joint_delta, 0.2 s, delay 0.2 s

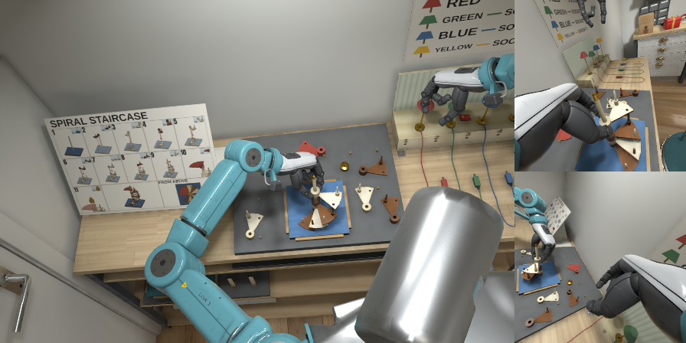R joints 104 65 -79 108 101 -63 26, 501 -213 1083, -14 31 -94, 91 42 0, 16, tips 15 25 124, 16 69 125, 7 43 74. L joints 78 37 -72 89 105 -64 -12, 484 69 932, -39 -20 -90, -45 89 0, 7, tips 16 -30 124, 16 -60 125, 7 -45 63. Torso joints 271. Base. Camera -28 191 1953, 51 0 -86, -24 -96 -14

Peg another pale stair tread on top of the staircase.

R500500500500500500500501t500500500i501500500m500501500 L496490501483507489472493t502484495i503515495m500500500 B500500500
